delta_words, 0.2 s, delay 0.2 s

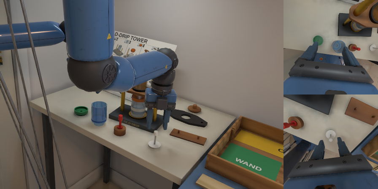R 89 456 792, 0 100 0, 100 0 7, 44. L -160 393 933, 22 93 30, 81 -1 -58, 80. Base. Camera 540, 3 40 91, 100 -8 0

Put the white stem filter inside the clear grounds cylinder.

R right 0 L left 46 down 64 away 36 ccw 1 B500500500
